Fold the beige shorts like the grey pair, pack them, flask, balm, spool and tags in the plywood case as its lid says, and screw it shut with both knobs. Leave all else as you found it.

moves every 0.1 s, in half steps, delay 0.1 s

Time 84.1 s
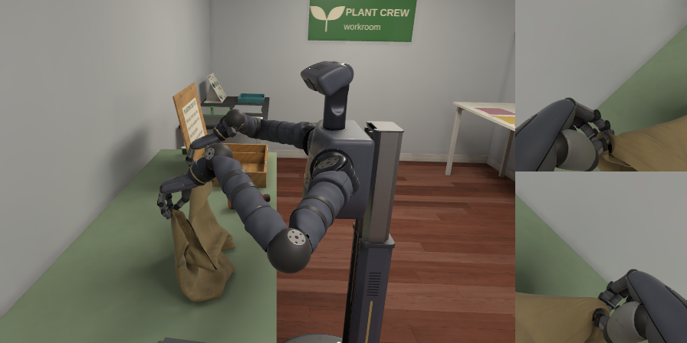C519 R444621604483598497403483484000t517549619i520563625m504560626r488556622l472587610e496603684 L440621510483599503596517478000t519448619i529441626m505447624r488449622l473446609e514611443

R455538500500500496500 L455540500501500497500
R453544501500500496500 L453544501500500496500
R452544502501500497500 L452544502
R452544502501500497500 L452546502499498498500
R449544501 L449546501499498498500
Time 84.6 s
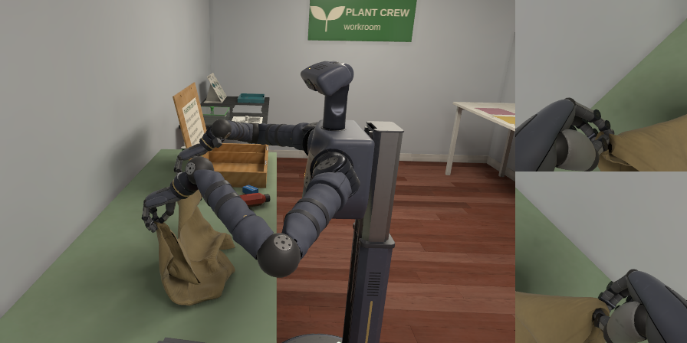C519 R432633604487599498402486484000t517549619i520563625m504560626r488556622l472587610e494608681 L428633510486599503597514478000t519448619i529441626m505447624r488449622l473446609e508617448

R449546501501500497500 L449546501499500498500
R449546501501500497500 L449546501499500498500
R451546500501500497500e488512481 L452546502498500496500
R451544500501500497500e487510479 L452544502
R449542501499502498500e487512478 L450544503501498497500
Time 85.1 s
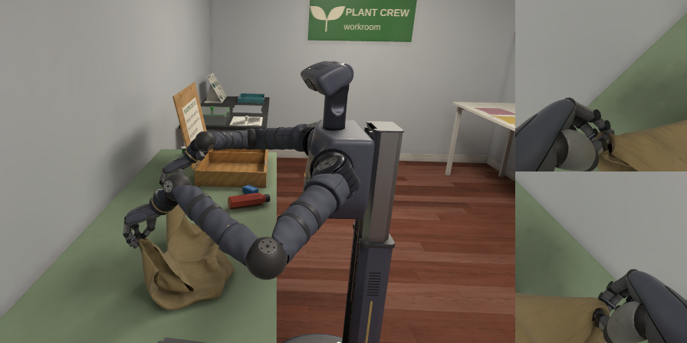C519 R418645604490599499402490483000t517549619i520563625m504560626r488556622l472587610e491613676 L414645511490599502597510478000t519448619i529441626m505447624r488449622l473446609e502622455

R450546503499504498500 L449546501501494497500
R450546503501504497500 L449544501499494498500
R449544501501504497500 L449544501499494498500
R449544501499504498500 L449544501499494498500
R450544503500504500500 L449544501499494498500
